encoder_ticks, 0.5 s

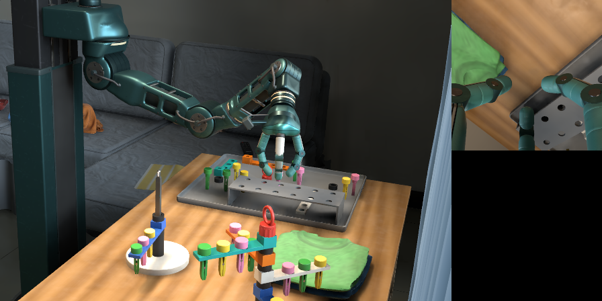R joints 9 69 64 -46 -104 -134, 646 -191 156, 6 -15 -99, -20 97 -16, 40, tips 0 -29 152, 24 14 152, -24 14 152. Torso joints 417. Base. Camera 965 -1640 702, -28 90 -32, 95 31 5
2153,2830,2779,1524,868,524,40,0,-29,152,24,14,152,-24,14,152,417,0,0,2048

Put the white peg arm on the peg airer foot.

2040,2841,2683,1564,883,601,40,0,-29,152,24,14,152,-25,14,152,417,0,0,2048
